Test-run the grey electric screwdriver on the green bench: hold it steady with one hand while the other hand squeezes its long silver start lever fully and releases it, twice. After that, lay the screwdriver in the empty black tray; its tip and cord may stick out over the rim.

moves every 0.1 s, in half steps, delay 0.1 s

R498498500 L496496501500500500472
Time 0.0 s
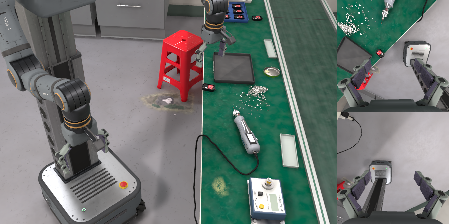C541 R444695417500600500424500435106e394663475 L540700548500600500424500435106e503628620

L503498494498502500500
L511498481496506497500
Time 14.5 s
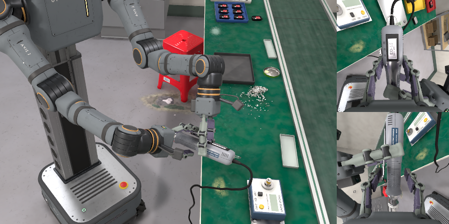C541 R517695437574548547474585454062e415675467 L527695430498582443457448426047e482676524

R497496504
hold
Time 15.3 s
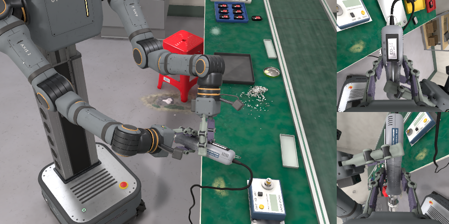C541 R517695437574548547474585454038e415675467 L527695430498582443457448426047e482676524

R497498504500500498536
hold
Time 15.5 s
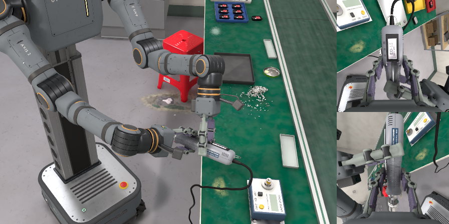C541 R517695437574548547474585454038e415675467 L527695430498582443457448426047e482676524

hold
hold
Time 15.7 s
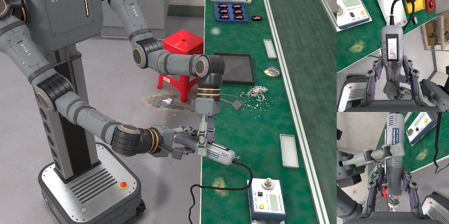C541 R517695437575547547475585454048e415675467 L527695430498582443457448426047e481676524

hold
hold
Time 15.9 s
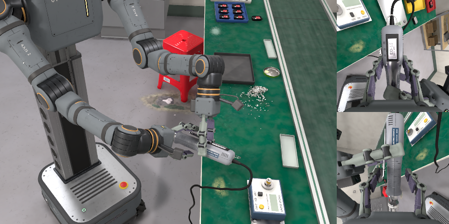C541 R517695437575547547475585454073e415675467 L527695430498582443457448426047e481676524

hold
hold
R486488496
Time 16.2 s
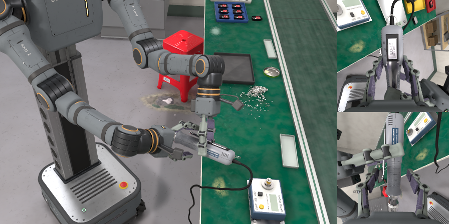C541 R517695437575547547475585454074e415675467 L527695430498582443457448426047e482676524

R472480486 L497494506
R448466470 L501498518498504500500
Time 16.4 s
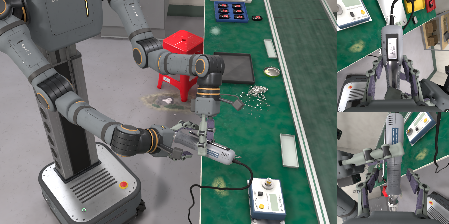C541 R516694436575547547475585454074e415675467 L527695430498582443457448426047e482676524

R427454459 L505500537498510498500
R414444452 L515508567499520496500
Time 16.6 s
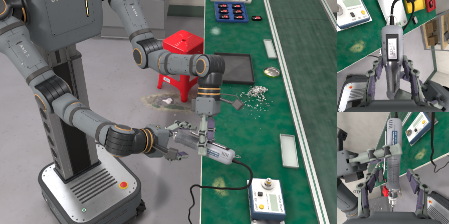C541 R512692434575547546475585454074e413676466 L527695432497582443457448427047e482676525

R412442451 L521512594499530496500
R425452459 L530520617499538494500
